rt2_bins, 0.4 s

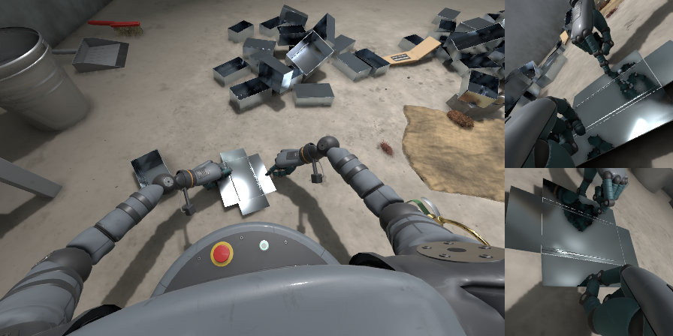R 427 -186 11, 0 1 -100, 39 92 1, 0, tips 33 78 95, 28 106 124, 5 40 64, -10 37 58, -22 37 54. L 440 53 12, 20 -24 -95, -36 88 -30, 26, tips 16 -18 107, 16 -75 107, 6 -44 74, -10 -40 66, -22 -39 60. Head -10 60. Camera 118 -12 643, 49 -9 -87, -17 -98 0

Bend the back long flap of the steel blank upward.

0 128 128 127 127 129 128 255 128 128 128 128 130 126 128 128 128 128 128 128 128 128 128 130 119 127 128 128 128 184 128 128 128 128 128 128 128 128 128 128 128 128 128 128 128 128 128
